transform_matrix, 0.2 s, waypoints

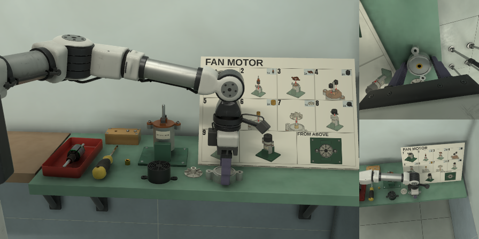R 585 -487 17, 0 1 -100, -100 1 0, 63. Camera -285 -422 472, 94 5 -34, 6 -100 0
matrix: -0.011 -1.000 -0.003 0.585 -1.000 0.011 0.008 -0.487 -0.008 0.003 -1.000 0.017; gripper: 0.063

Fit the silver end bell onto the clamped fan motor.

matrix: -0.010 -1.000 -0.003 0.585 -1.000 0.010 0.007 -0.487 -0.007 0.003 -1.000 0.017; gripper: 0.059
